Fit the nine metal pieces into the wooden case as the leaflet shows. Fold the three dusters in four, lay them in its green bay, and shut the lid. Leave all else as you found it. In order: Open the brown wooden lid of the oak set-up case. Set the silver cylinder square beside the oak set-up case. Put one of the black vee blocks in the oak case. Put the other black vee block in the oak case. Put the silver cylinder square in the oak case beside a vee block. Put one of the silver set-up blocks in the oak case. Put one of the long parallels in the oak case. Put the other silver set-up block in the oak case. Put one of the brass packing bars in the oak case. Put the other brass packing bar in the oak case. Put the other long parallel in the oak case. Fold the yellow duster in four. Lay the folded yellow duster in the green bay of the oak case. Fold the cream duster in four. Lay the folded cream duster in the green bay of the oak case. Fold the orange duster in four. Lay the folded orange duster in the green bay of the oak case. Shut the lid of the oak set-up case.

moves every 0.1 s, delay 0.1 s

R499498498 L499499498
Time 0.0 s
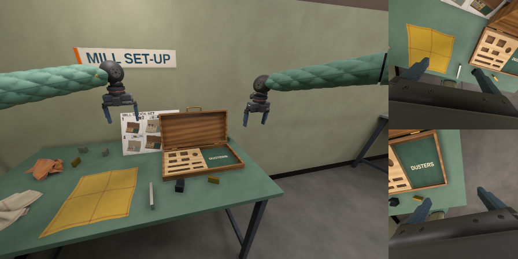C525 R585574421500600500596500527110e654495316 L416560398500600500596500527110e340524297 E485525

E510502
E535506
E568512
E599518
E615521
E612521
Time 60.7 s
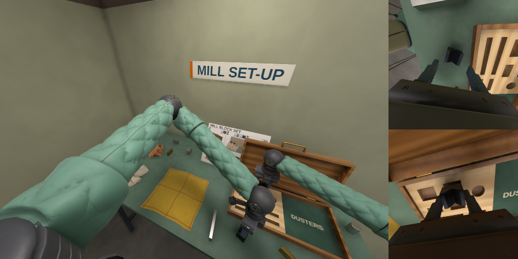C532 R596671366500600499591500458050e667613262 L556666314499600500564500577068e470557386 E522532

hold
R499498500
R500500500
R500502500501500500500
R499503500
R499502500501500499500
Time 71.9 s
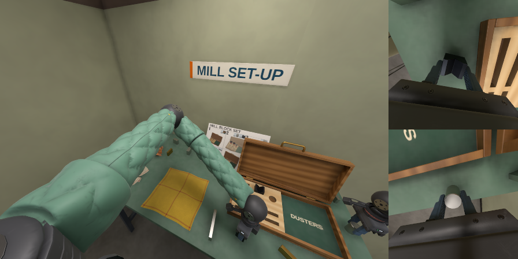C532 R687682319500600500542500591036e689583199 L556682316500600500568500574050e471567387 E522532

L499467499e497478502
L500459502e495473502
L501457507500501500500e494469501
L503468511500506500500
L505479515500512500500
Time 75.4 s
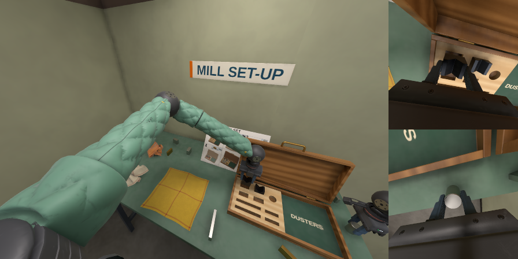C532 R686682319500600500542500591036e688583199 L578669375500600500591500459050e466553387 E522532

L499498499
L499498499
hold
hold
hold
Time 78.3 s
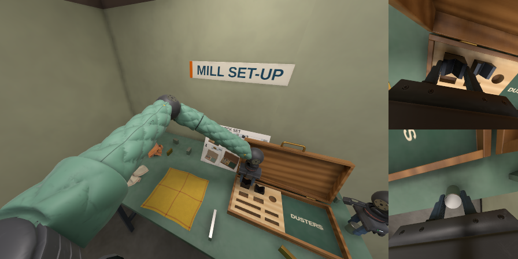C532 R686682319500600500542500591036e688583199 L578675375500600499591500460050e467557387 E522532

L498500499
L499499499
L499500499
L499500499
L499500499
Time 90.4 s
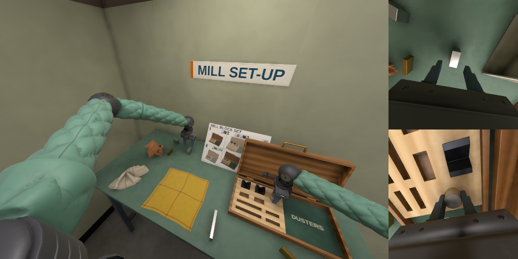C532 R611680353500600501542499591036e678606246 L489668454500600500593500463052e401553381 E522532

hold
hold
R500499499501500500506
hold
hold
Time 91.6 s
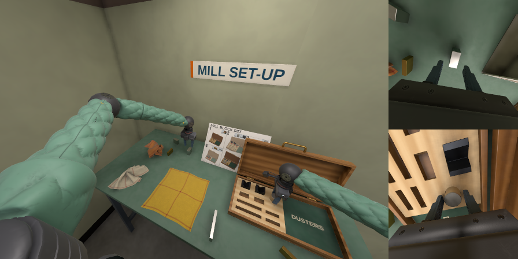C532 R611678353500600501542499591048e678605246 L489669454500600500593500463048e401554381 E522532

R506465496499502500500 L501512499
R513465493499505500500 L501514499500499500496
R524474487500510500500e509485487 L501516499
R532484483500514500500 L501515499
R537492480500516500500 L501513498
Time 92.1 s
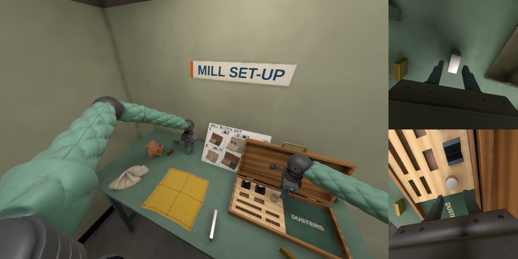C532 R616663351500600500548500588048e682598242 L489676454500600500593500464044e403558382 E522532

R538495479500516500500 L501511498
R538495480500516500500 L500507499
R539495479500517500500 L500505500500500500497
R538495479499517500500 L499502500
R538495480499516500500 L499500499500500500460
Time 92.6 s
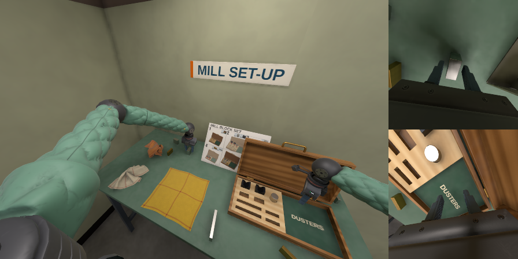C532 R636660341500600500571500570048e687592225 L489681454500600500593500464044e405561383 E522532

R539495481500516500500 L499499499500500500460
R539495481500516500497e504488479 L500499499500500499475
R539495482500517500500
R539496484499516499500 L499499499
R541497486499516499500
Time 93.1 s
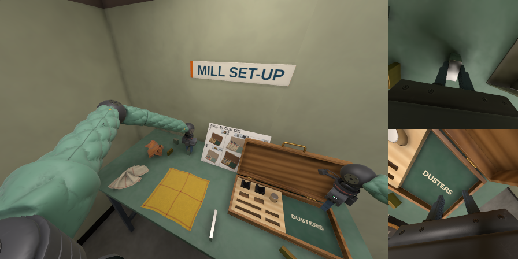C532 R656658332499600500589501546045e690585210 L490682454500600500593500464025e405562383 E522532

R543497488498516499500
R543497489497516499500
R545498490497516499500
R545498491497516499500
R545498492498516499500
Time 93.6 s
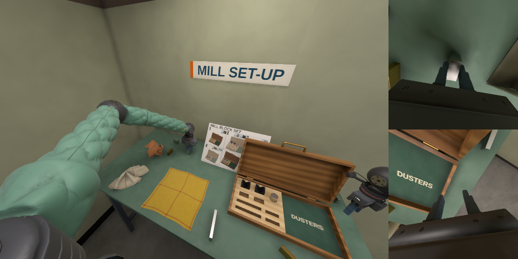C532 R679658326500600496598501519045e690582202 L489682455500600500593500464025e405562383 E522532

R542498496498516499500e500502509
R539499501497516499500e500504517
R536500511496514500500e499510530
R531502520496510500500e498514541
R525503531495507500500e496515553
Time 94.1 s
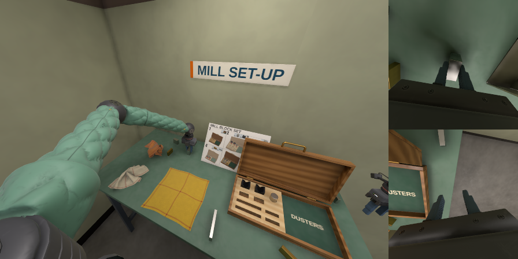C532 R700658326498600491600501491045e690582205 L489682455500600500593500463025e405562384 E522532

R519504537495504500500e493517560
R514504542495503500500
R512505542495503500500
R511505543495503500500
R510504541495502500500
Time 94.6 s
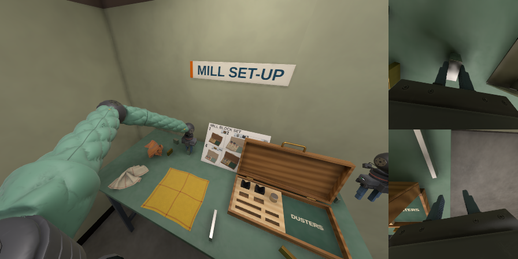C532 R711661344496598482598501482045e687589230 L489682454500600500593500464025e404562383 E522532

R509503538496502499500
R507503532497502499500
R505502523498501500500
R503500515498501500500
R502499507
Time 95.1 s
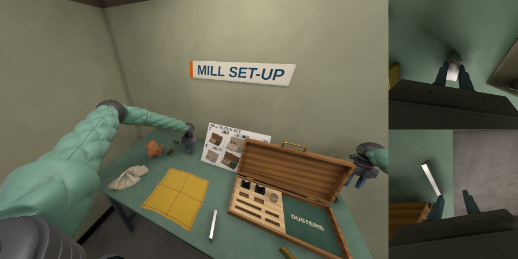C532 R716664362494597475598501478045e679592255 L489682454500600500593500464025e404561382 E522532

R499498503500500499500
hold
hold
hold
hold
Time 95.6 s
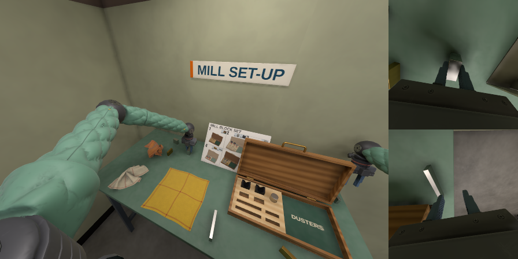C532 R717664364494596474597500477045e678592258 L489682454500600500593499464025e404561382 E522532

hold
R498497499
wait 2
R498498500
hold
L498495499
R498498499 L498489499
R497498499 L499479500
R496498498 L499469500501500501500e507488503
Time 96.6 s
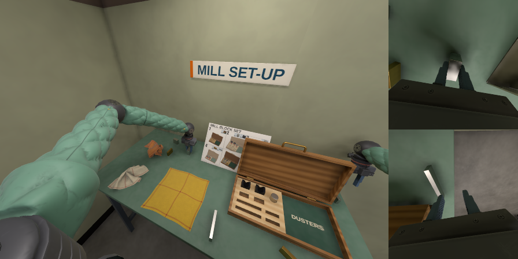C532 R717664364494596474597500477045e678592258 L489681453500600500593499464025e403561382 E522532

R496499498501500501500e494501516 L497462494501499501500
R497500499 L495459485500496500500
R497500500501500501500 L491464474500493500500
R495500500 L488476464500490500500
R495500500500500501500 L487486457500488500500
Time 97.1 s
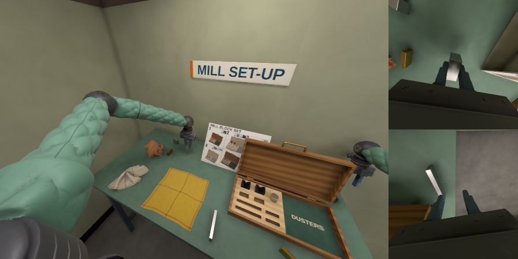C532 R716665364493597475597501477045e678591257 L487664448500600501595500469025e395550379 E522532

R495500500501500501500 L487489454499487500500
R496500500501500501500 L490490454499486500500e478505490
R496500500 L495491453500486500500e482510492
R496500500500500501500 L504493455500485500500e493507497
R496500500501500501500 L515494458500484499500e506501503
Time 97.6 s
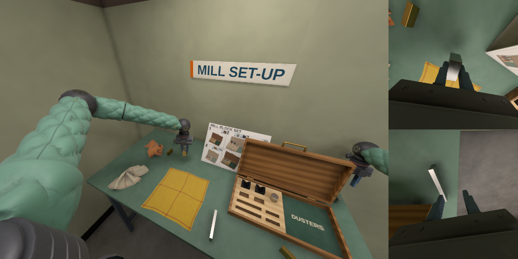C532 R714666365491597476597503477045e678592258 L483659426499600501600501491025e381548372 E522532

R497501499 L524497463499484500500e517502509
R497500500501500501500 L533498466500484500500e528501514
R497500500 L537498469500484500500e532501516
R496501499500500501500 L538499470500484500500e536503517
R495499499500500501500 L538498471500484500500e536504516
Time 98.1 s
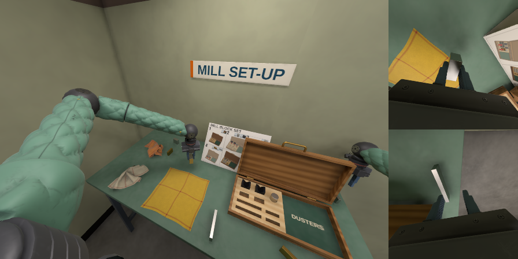C532 R713666365490597477597505478045e678593258 L496658408499600501598500519025e386547375 E522532

R495500499501500501500 L538500471500485499500e539505516
R495500499 L537499471500485499500e540505515
R496498500501500501500 L537497472500485499500e541504514
R495501500 L537500470500484500500e540507513
R495500500 L537500471500485500500e541509512
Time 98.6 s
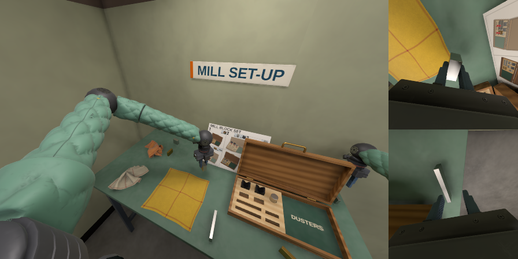C532 R711668366488597478597507478045e678594257 L516659393500600501589500546025e402548382 E522532

R495498500501500501500 L537498472500485499500e543507511
R495499500 L536499472500485499500e542506510
R495499499 L537499471500484499500e544507509
R495499500500500501500 L537499471500484500500
R496499500 L538499472500484500500
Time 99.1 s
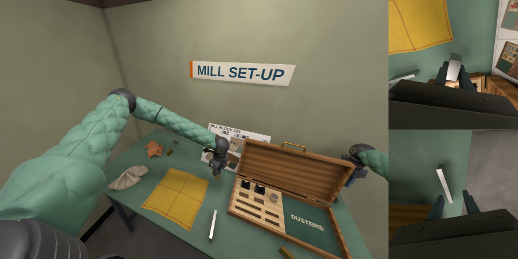C532 R709669366487597479597509478045e677595257 L535660379500600501573500568025e421550387 E522532

R495499500501500501500 L539499473500485500500
R495499500 L539499474500487499500e548510503
R495500500501500501500 L539498476500489499500e548508501
R495499500e493504515 L540497478500492499500
R495499499 L542498479500495500500
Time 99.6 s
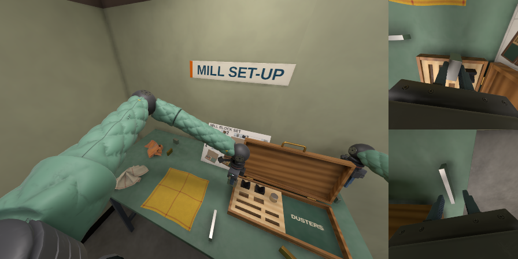C532 R707669366485597480597511478045e677595257 L555660366500600500554500584025e442552389 E522532

R496497500501500501500 L542496481501496499500
R495502500 L542501481500497500500
R495500500501501501500 L542498483500497499500
R495499500 L543498483500496499500
R496499499500500501500 L535505485
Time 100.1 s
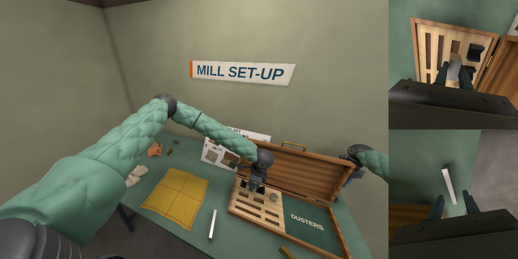C532 R705670367483597481597512478045e677596256 L578661356500600500547500588025e465555387 E522532

R495498500 L522515490
L509520495501499500500
R496498500501500500500 L501517499
L499510499
hold
